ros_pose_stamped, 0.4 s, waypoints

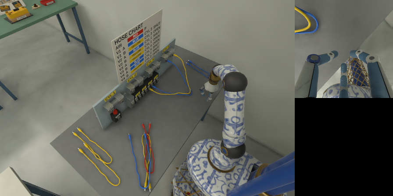R 327 -345 77, 0 1 -100, -100 -10 0, 36, tips 0 -26 146, 23 13 147, -23 13 146. Base. Camera 191 523 1042, 38 -48 -79, -79 -62 0
pose: {position: {x: 0.3272, y: -0.3452, z: 0.0767}, orientation: {x: -0.740, y: 0.672, z: 0.002, w: 0.003}}
gripper: {position: 0.0360}
thumb: {thumb_x: 0.0000, thumb_y: -0.0257, thumb_z: 0.1463}
index: {index_x: 0.0228, index_y: 0.0129, index_z: 0.1468}
middle: {middle_x: -0.0227, middle_y: 0.0129, middle_z: 0.1464}
base: {forward: 0.0000, left: 0.0000, turn_left: 0.000}

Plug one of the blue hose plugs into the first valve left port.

pose: {position: {x: 0.3546, y: -0.2831, z: 0.0797}, orientation: {x: -0.867, y: 0.499, z: 0.002, w: 0.002}}
gripper: {position: 0.0358}
thumb: {thumb_x: 0.0000, thumb_y: -0.0254, thumb_z: 0.1463}
index: {index_x: 0.0234, index_y: 0.0134, index_z: 0.1469}
middle: {middle_x: -0.0226, middle_y: 0.0125, middle_z: 0.1463}
base: {forward: 0.0000, left: -0.0001, turn_left: 0.000}
